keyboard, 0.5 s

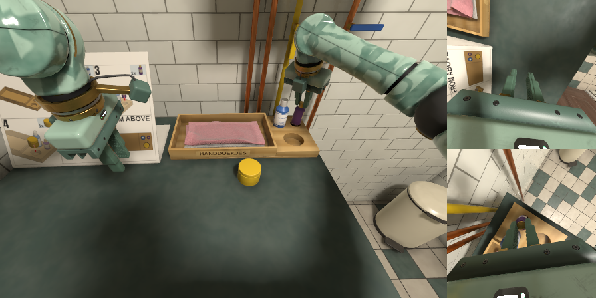R 253 294 530, 24 94 24, 72 0 -70, 17. L -198 253 240, 1 99 11, 3 11 -99, 22. Base. Camera 407, 0 69 73, 100 0 0

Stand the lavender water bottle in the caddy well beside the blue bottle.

R> f22 s1 x5
